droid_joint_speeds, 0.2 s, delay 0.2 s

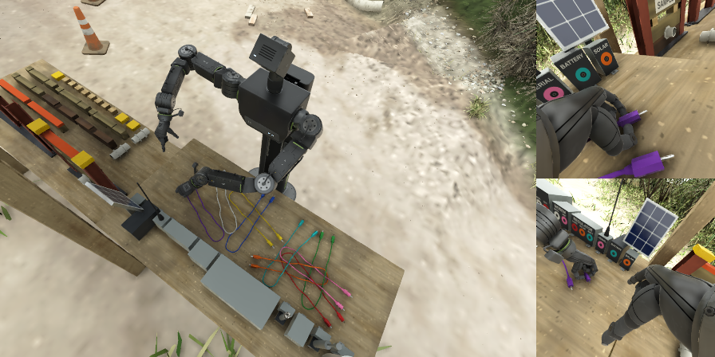R joints 100 104 -109 129 81 -45 26, 393 -350 171, -2 26 -97, 100 9 0, 61, tips 13 -11 103, 13 89 104, 5 37 63, -8 34 56, -18 32 50. L joints 54 -3 -85 68 31 -47 66, 493 -208 -2, -13 -31 -94, -92 39 -1, 4, tips 15 -26 90, 17 -48 91, 5 -37 53, -8 -35 48, -18 -34 43. Torso joints 751. Base. Camera 838 416 1182, -48 -23 -85, -56 83 9

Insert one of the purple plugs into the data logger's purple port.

[0.00, 0.00, 0.00, 0.00, 0.00, 0.00, 0.00, 0.25, 0.000, 0.000, 0.000, 0.000, 0.000, 0.000, 0.000, 0.000, 0.000, 0.000, 0.000, 0.000, 0.000, 0.000, 0.000, 0.23, 0.07, -0.07, 0.27, 0.15, -0.18, 0.16, 1.00, 0.000, 0.000, 0.000, 0.000, 0.000, 0.000, 0.000, 0.000, 0.000, 0.000, 0.000, 0.000, 0.000, 0.000, 0.000, 0.001, 0.000, 0.000, 0.00]
